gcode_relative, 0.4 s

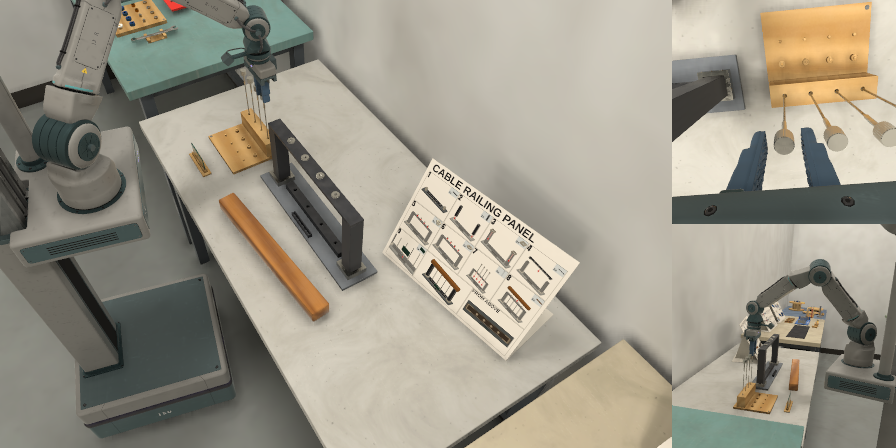R 546 215 231, -1 1 -100, -23 97 1, 30. Base. Camera 350 -1079 1220, 19 60 -77, 95 -31 0

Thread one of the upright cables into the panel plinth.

G91 G1 X0.0 Y0.0 Z0.0 A0.0 B0.0 C0.0 S7.0
